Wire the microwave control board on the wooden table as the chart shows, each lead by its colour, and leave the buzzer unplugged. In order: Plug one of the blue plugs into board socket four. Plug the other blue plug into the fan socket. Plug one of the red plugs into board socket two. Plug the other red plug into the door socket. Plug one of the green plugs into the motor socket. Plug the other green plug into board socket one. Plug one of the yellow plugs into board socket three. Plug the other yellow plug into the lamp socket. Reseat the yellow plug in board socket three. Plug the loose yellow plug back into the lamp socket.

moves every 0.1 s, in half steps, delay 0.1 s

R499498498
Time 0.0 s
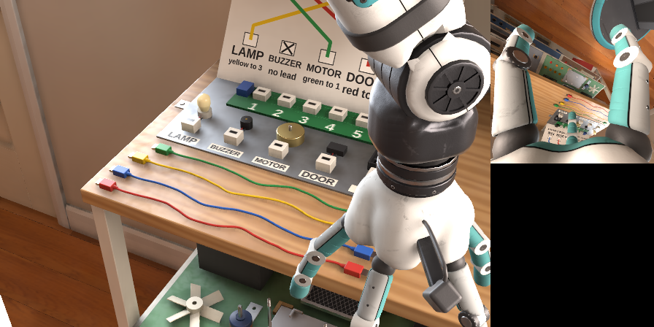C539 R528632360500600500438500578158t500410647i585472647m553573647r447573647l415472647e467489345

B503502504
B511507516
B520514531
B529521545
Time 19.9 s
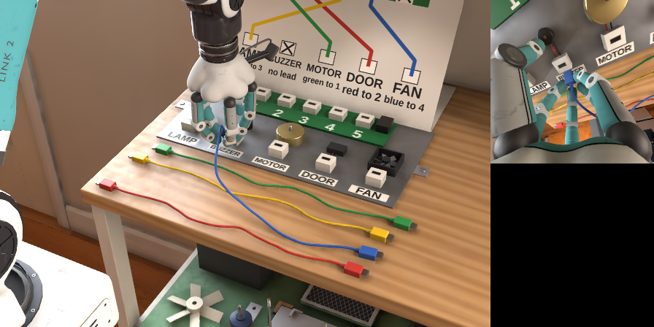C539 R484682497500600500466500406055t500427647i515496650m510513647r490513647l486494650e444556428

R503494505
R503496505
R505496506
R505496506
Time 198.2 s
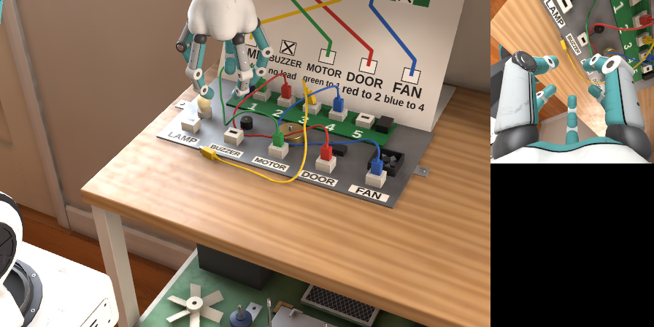C539 R487653492499600499587500450061t500455647i536488647m521529647r480528647l466489647e438547413

R542520530510576497500t500511500i494502499m497496500r503496500l506502500
R544526529515576495500t500511500i494502499m497496500r502497500l505502500
R543528528520574495500t500506499i497501499m499499499l502501499
R541528528522572495500t500507497i487504495m493490495r507490495l512504495
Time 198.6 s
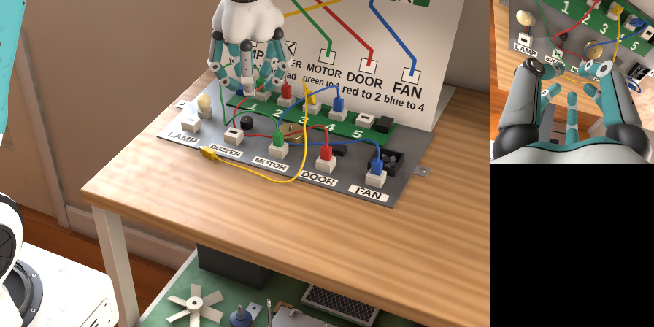C539 R498660500504600508539506408041t500470647i527491646m516522647r484522647l474492647e444551420

R540526529521570498500t500502500i499500500m500499500r501499500l501500500
R539526528519566502500t500502501
R537526528513562504500t500506498i494502497m496495497r504494497l507502497
R535526529509560509500t500500501i502499501m501502501r498502501l498499501
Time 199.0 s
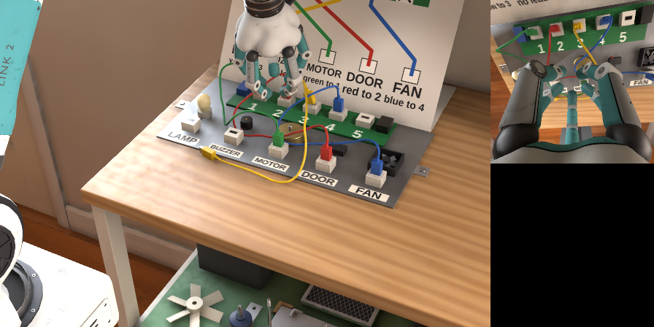C539 R506665506509598517494518402035t500472647i524492646m515520646r486519646l477493646e447554422

R533520530507556510500t500501500i499500500m499500500r500500499l501500500
R532514528506548508500i505498503m503504503r496505503l494498503
R530506528504528503500r498503501l496499501
R528500528
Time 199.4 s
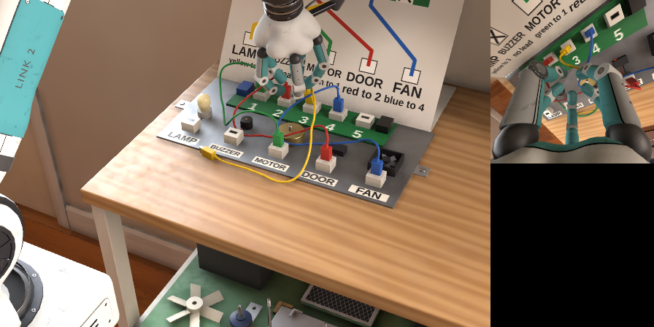C539 R513670514509598518456520412034t500474646i523492646m514520646r486519646l477492646e453560429

R526498529
R523500529500500500500
R522500525
R517500520
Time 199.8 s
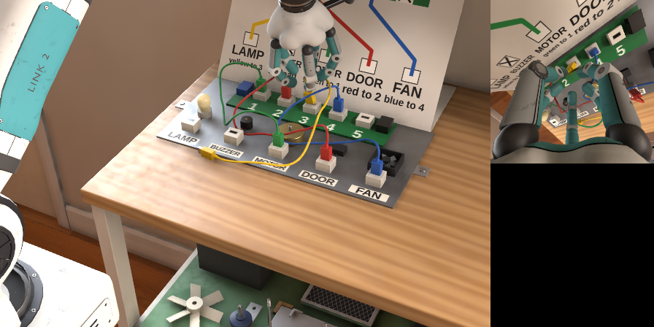C539 R519670520510598517455520413035t500474646i525492647m515521647r485521646l475492646e457566434

R510498511
hold
R499496498
hold
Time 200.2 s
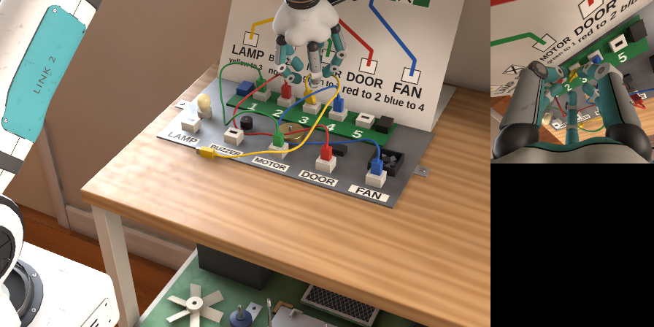C539 R520670523510598518455520413035t500474646i525492647m515521647r485521646l475492647e458569436

hold
hold
R500508500496500504500
R500518500487500509500
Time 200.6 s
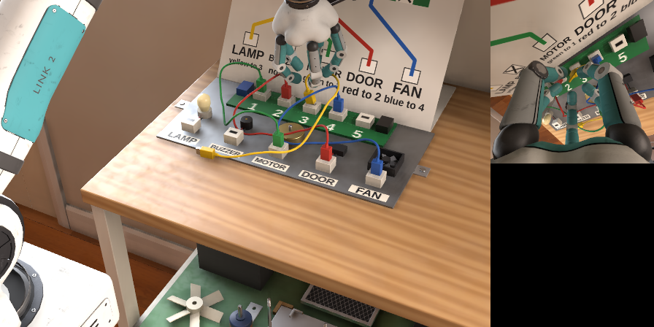C539 R520670523510598517455520413035t500474646i525492647m515521647r485521646l475492647e458569436

R503522501477500512500
R504520503473500514500
R501520502483500511500
R500516500
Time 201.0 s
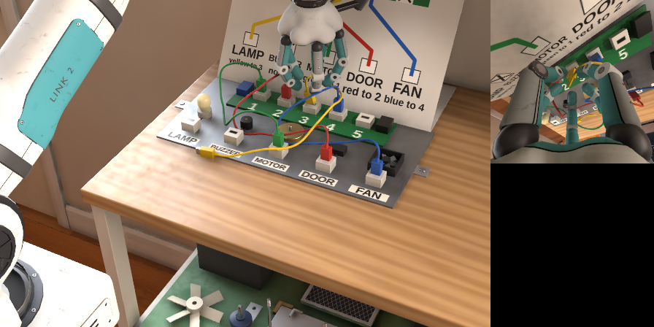C539 R521675523501600501454501411035t500474646i525492647m515521647r485521646l475492647e463579443

R499506498
hold
R499500498
Ri500501499
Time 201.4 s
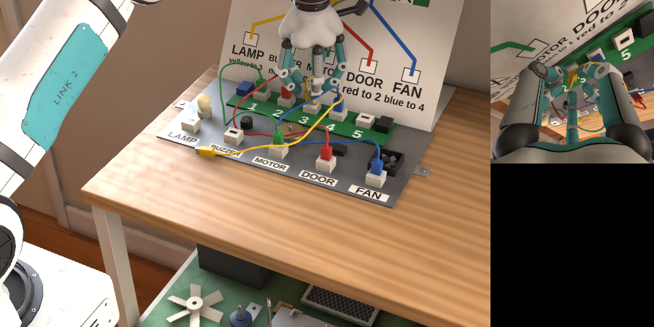C539 R521677523500600500454500411035t500474646i525492647m515521647r485521646l475492647e464582445

hold
hold
R502504495
R502510490i501500501
R502512490i501499501
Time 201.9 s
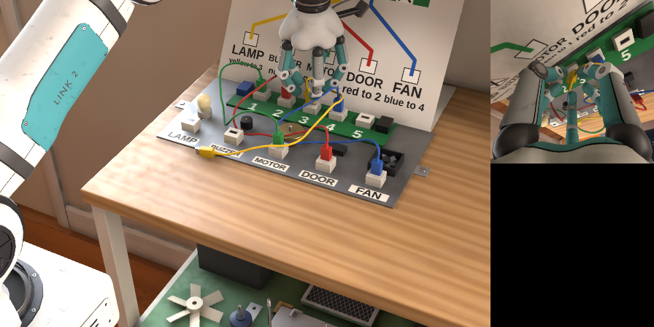C539 R521678523500600500454500411036t500474646i524493646m515521647r485521646l475492647e464582445

R502510495
R502510499i500499500
R502506504
R502502504
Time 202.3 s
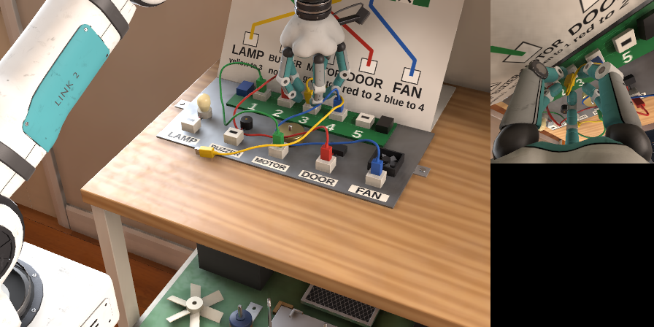C539 R521680523500600500454500411036t500474646i525492646m515521647r485521646l475492647e464583445

hold
hold
R501498497500500500500i500500501
Rt500506501i495502501m496494500r504495501l507502501
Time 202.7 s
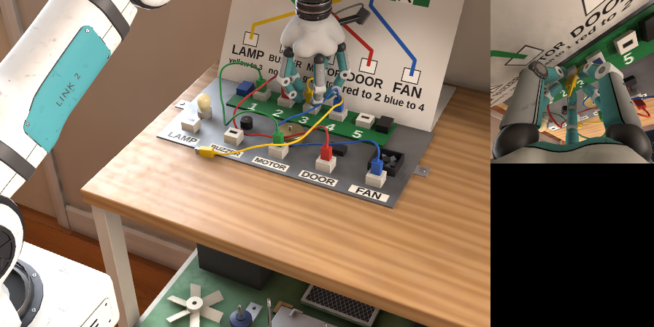C539 R521680523500600500454500411036t500474646i525492646m515521647r485521646l475492647e465584445

hold
Rt500505500i495501500r504495500
Rl506502499
Rl505502498
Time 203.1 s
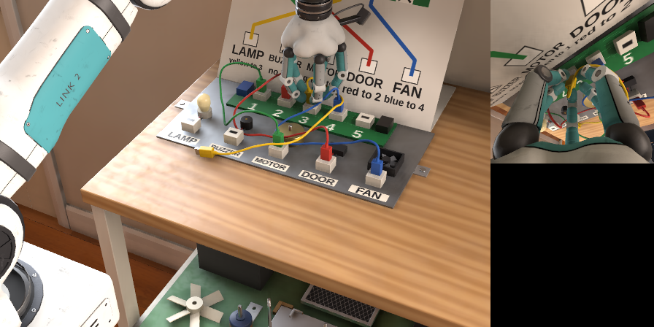C539 R521681523500600500454500411024t500480647i520494647m511516647r488516647l481494648e465584445

Rl508503497
Rl510503496
Rl510503496
Rl508503497
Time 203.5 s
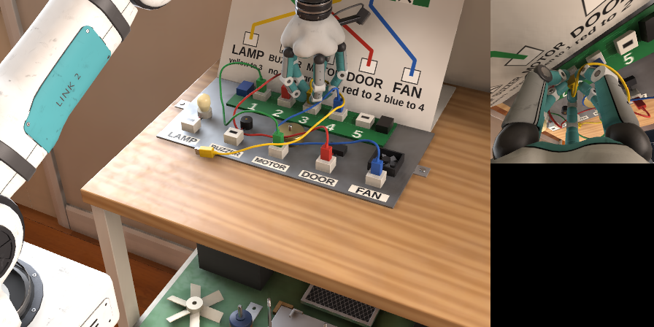C539 R521681523500600500454500411022t500480646i519493647m511515647r489515647l487496646e465584445

Rl503502499
Rl499501500
Rl494499501
Rl492498502
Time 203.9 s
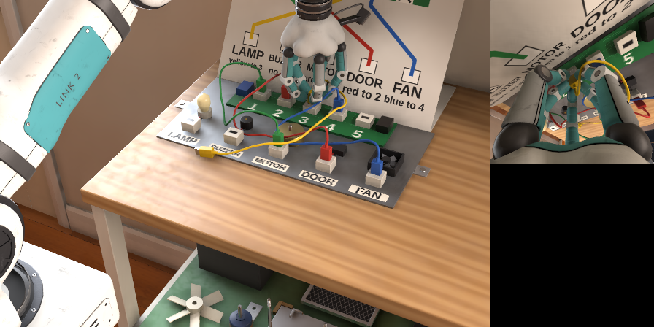C539 R521681523500600500454500411022t500480646i519493647m511515647r489515647l488496646e465584445

Rl492498502
Rl496499501
R499498498l501500500
R495498498
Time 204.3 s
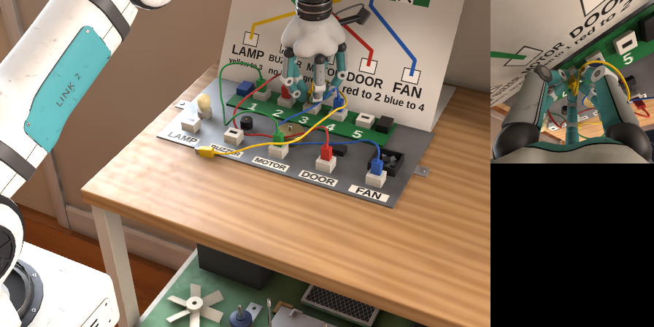C539 R521681523500600500454500411022t500480646i519493647m511515647r489515647l481495647e465584445

R494498496l503500500
R496498496
hold
hold
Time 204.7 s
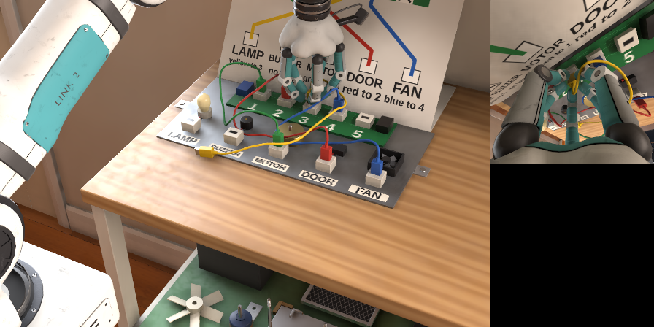C539 R521680523500600500454500411022t500480646i519493647m511515647r489515647l484495647e464583445

Rt500502501i498501500
Rt500512499i494502500m495493499r505494499l506502500
Ri494502500
R499498498t500515496i493502500m495493498r505493498l506502499
Rt500517493i493502500m493491496r506492497l506502498
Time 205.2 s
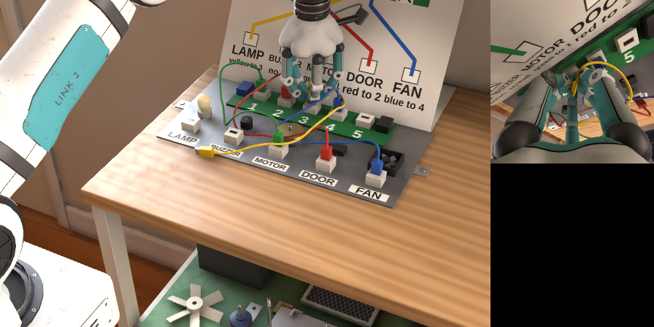C539 R521680523500600500454500411011t500488647i516495648m508511647r492512647l487496648e464583445

Rt500518491m493490494r506491496l509502496
Rt500519490i492501499l512502495
Ri490500496r505490494l514501492
Rm494489493r505489494l515500492
Rl515499492
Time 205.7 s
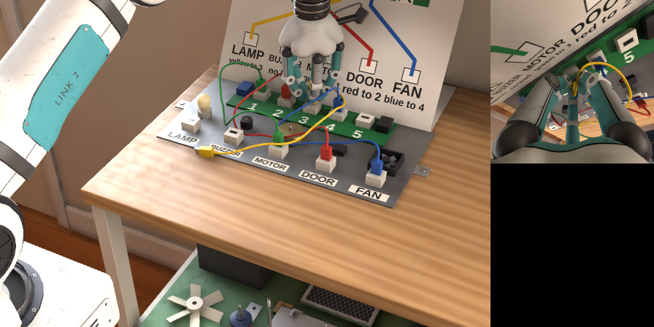C539 R521680523500600500454500411009t500490648i515497650m507512648r493512648l488497648e464583445

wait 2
R499500498
R500502500
R500506500
R499512498
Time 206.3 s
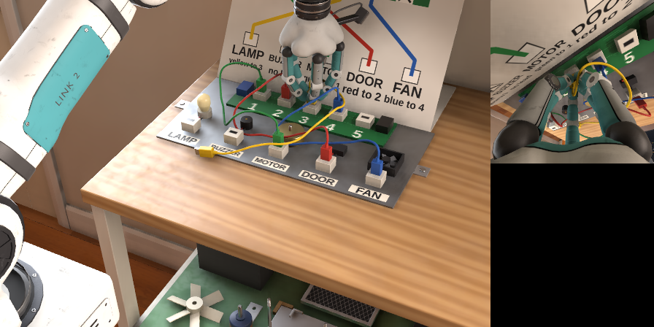C539 R521680523500600500454500411009t500490648i515497650m507512648r493512648l488497648e464584445

R498516496
R498518496
R498516496
hold
